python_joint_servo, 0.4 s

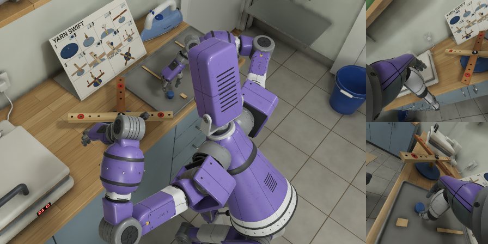R joints 130 82 -96 117 112 -59 -35, 438 -255 74, 0 0 -100, 42 91 0, 28, tips 15 17 124, 15 77 125, 6 44 74, -10 40 66. L joints 153 72 -61 120 100 -110 50, 375 279 336, 0 0 -100, -100 0 0, 96, tips 15 12 123, 21 -106 124, 4 -106 125, -13 -107 122. Torso joints 343. Base. Camera -130 843 1465, 25 -55 -80, -86 -50 8
right.servo_j([2.275, 1.424, -1.684, 2.034, 1.958, -1.038, -0.618])
right.gripper.move(0.028)
right.move_thumb(0.015, 0.017, 0.124)
right.move_index(0.015, 0.077, 0.125)
right.move_middle(0.006, 0.044, 0.074)
right.move_ring(-0.010, 0.040, 0.066)
left.servo_j([2.666, 1.254, -1.069, 2.103, 1.746, -1.926, 0.872])
left.gripper.move(0.096)
left.move_thumb(0.015, 0.012, 0.123)
left.move_index(0.021, -0.106, 0.124)
left.move_middle(0.004, -0.106, 0.125)
left.move_ring(-0.013, -0.107, 0.122)
torso.move(0.343)
base.move(0.000, 0.000, 0.000)

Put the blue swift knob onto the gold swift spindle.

right.servo_j([2.193, 1.421, -1.715, 2.031, 1.919, -0.948, -0.658])
right.move_middle(0.006, 0.044, 0.075)
right.move_ring(-0.010, 0.040, 0.067)
